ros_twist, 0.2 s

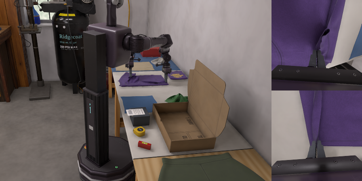R 569 -173 34, -11 -14 -98, 63 76 -18, 4. L 384 89 59, -28 -34 -90, -57 -69 44, 2. Base. Camera -1175 -1253 902, 70 57 -43, 65 -76 4

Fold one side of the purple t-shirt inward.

right_twist: {linear: {x: 0.007, y: 0.009, z: -0.023}, angular: {x: -0.04, y: 0.07, z: 0.00}}
right_gripper: {position: 0.000}
left_twist: {linear: {x: 0.019, y: 0.024, z: -0.065}, angular: {x: -0.11, y: 0.07, z: 0.00}}
left_gripper: {position: 0.000}
cmd_vel: {linear: {x: 0.000, y: 0.000}, angular: {z: 0.00}}
